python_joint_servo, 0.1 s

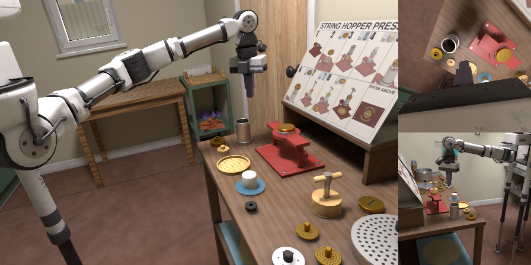R joints -65 98 82 58 87 101 -49, 767 384 207, 0 1 -100, 83 -56 0, 0. Torso joints 672. Base. Camera 593 -474 467, -2 92 -40, 99 -5 -15
arm.servo_j([-1.141, 1.718, 1.438, 1.016, 1.520, 1.758, -0.862])
arm.gripper.move(0.000)
torso.move(0.672)
base.move(0.000, 0.000, 0.000)

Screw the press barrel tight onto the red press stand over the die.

arm.servo_j([-1.202, 1.687, 1.448, 1.101, 1.529, 1.731, -0.882])
arm.gripper.move(0.040)
